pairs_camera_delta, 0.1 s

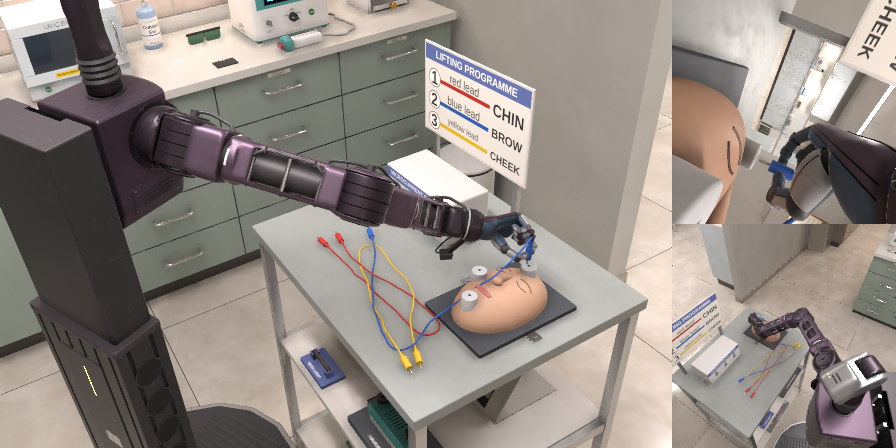R 382 57 1311, 70 61 -37, 70 -49 52, 3, tips 17 26 90, 19 46 92, 5 38 53, -9 37 47, -18 36 42. Base. Camera 938, -8 -82 -57

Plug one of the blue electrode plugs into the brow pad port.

position x=+0 y=+1 z=+1 rotation rx=+0.4 ry=+0.1 rz=-0.2 grip=-3 thumb thumb_x=+2 thumb_y=+7 thumb_z=-3 index index_x=-1 index_y=-8 index_z=-5 ring ring_x=+0 ring_y=-1 ring_z=+0 little little_x=+0 little_y=+0 little_z=+0 | base forward=+0 left=+0 turn_left=+0.0
